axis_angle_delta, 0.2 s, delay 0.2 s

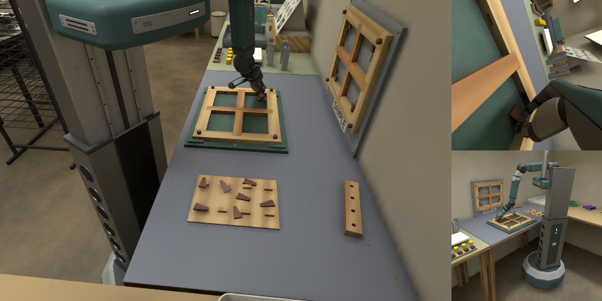R 112 574 827, 42 23 -88, -48 88 0, 2, tips 15 34 125, 16 58 125, 7 44 72. Base. Camera 586 -389 1366, -45 65 -62, 82 58 1

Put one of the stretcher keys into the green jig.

position: 0.2 0.1 0.0; gripper: 0.0; thumb: 0.0 0.1 0.0; index: 0.0 -0.1 0.0; middle: 0.0 0.0 -0.1
base: 0.0 0.0 0.0
